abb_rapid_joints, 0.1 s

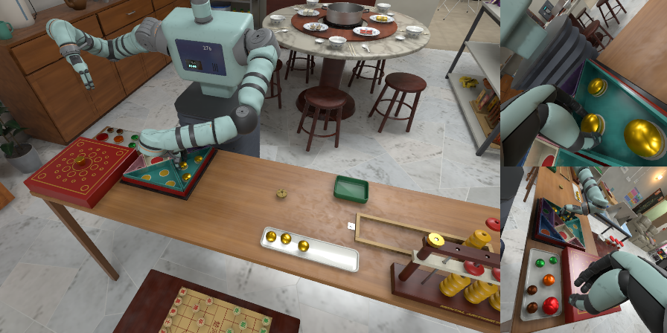R joints -13 62 52 127 -113 115 113, 298 -404 221, -1 0 -100, 63 77 -1, 12, tips 13 27 104, 18 52 105, 3 52 105. L joints 75 22 -69 74 145 -124 -70, 413 21 27, 0 0 -100, 100 0 0, 16, tips 13 -19 105, 13 -59 105, 6 -37 55. Torso joints 198. Base. Camera 1030 500 727, -68 -23 -70, -32 95 -1
T_ROB_R: MoveAbsJ [-13.3,62.1,52.1,127.5,-112.8,115.1,112.9], vmax, fine, tool0;
T_ROB_R: g_MoveTo 11.9;
T_ROB_R: Set_thumb [12.6,27.1,104.2];
T_ROB_R: Set_index [17.7,51.6,105.4];
T_ROB_R: Set_middle [3.1,51.5,105.2];
T_ROB_L: MoveAbsJ [75.4,22.2,-68.9,73.8,145.3,-124.2,-70.2], vmax, fine, tool0;
T_ROB_L: g_MoveTo 15.9;
T_ROB_L: Set_thumb [13.2,-19.4,104.6];
T_ROB_L: Set_index [12.8,-58.8,105.2];
T_ROB_L: Set_middle [5.5,-37.0,55.5];
Set_torso [198.1];
Set_base [0.0,0.0,0.0];

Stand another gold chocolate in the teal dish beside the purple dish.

T_ROB_R: g_MoveTo 12.1;
T_ROB_R: Set_thumb [12.6,27.4,104.3];
T_ROB_R: Set_index [17.7,51.4,105.4];
T_ROB_R: Set_middle [3.1,50.9,105.1];
T_ROB_L: MoveAbsJ [75.5,22.3,-68.9,73.9,145.2,-124.2,-70.1], vmax, fine, tool0;
T_ROB_L: g_MoveTo 17.5;
T_ROB_L: Set_thumb [13.1,-18.2,104.6];
T_ROB_L: Set_index [12.8,-60.0,105.3];
T_ROB_L: Set_middle [5.5,-37.0,55.3];
